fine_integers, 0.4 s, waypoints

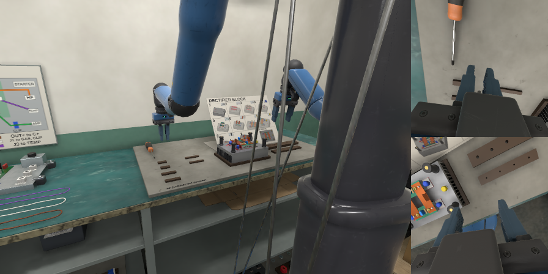R 472 -194 202, 23 1 -97, 0 -100 -1, 60. L 582 350 107, 0 0 -100, 26 -96 0, 18. Base. Camera -381 306 386, 95 -16 -28, -17 -99 -1
47211,-19420,20225,-31123,-53,-3639,6039,58165,34956,10677,-31111,-4158,40,1793,0,0,0

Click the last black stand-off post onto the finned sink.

47632,-21513,21835,-31088,54,-4580,6040,58213,35011,10632,-31109,-4158,47,1793,8,6,2
